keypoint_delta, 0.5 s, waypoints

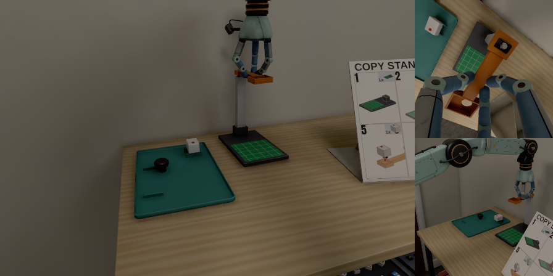R 127 121 756, -2 100 6, 95 1 31, 17, tips 0 -25 145, 10 7 143, -10 7 143. Base. Camera 355, -2 39 92, 100 4 0

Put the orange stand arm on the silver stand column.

R500508496512499512484499502t500524487i499485495m502484494 B500500500
